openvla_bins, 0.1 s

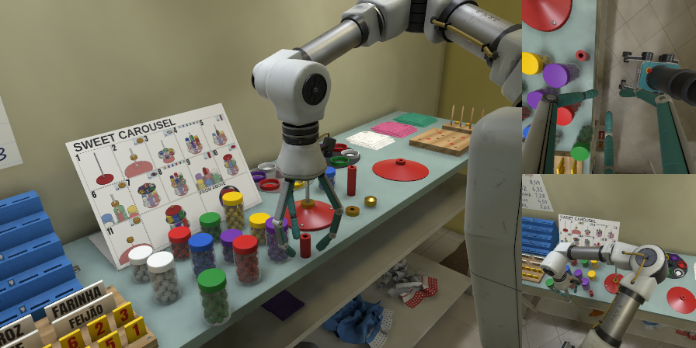R 77 128 726, 6 91 41, 28 38 -88, 48, tips 0 -31 199, 26 15 199, -26 15 199. Base. Camera 527, -6 -91 -41

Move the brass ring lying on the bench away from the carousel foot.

137 124 143 128 126 127 81 128 128 128 128 128 128 128 128 128 128 128 128
